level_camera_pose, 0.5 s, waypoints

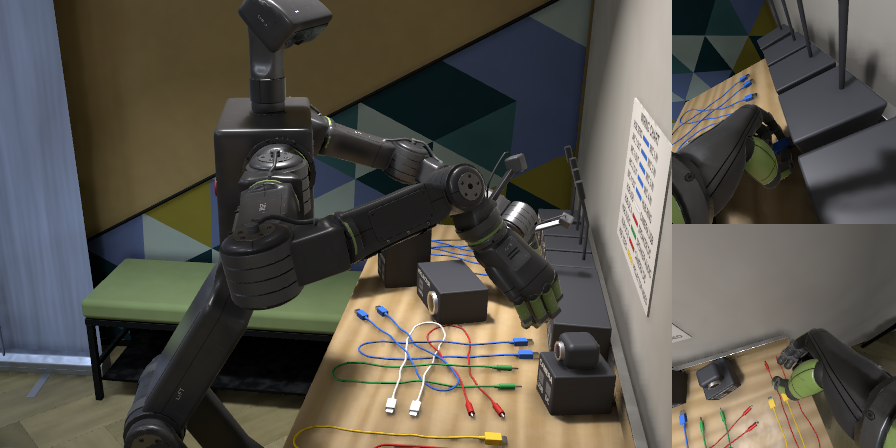R 289 505 1031, 26 84 47, 64 22 -74, 19, tips 15 30 124, 21 64 125, 4 64 125, -12 65 122, -27 67 109. L 467 765 1678, 23 97 -2, -16 1 -99, 4, tips 18 -33 107, 18 -59 109, 6 -45 63, -11 -43 56, -22 -42 51. Base. Camera 794, 0 35 94, 100 0 0
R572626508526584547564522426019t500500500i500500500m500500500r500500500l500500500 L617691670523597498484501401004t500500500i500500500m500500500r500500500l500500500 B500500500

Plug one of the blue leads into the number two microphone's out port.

R572626508526584547564522426020r500501500 L618691669523597498484501401000t502479487i505522485l501501501
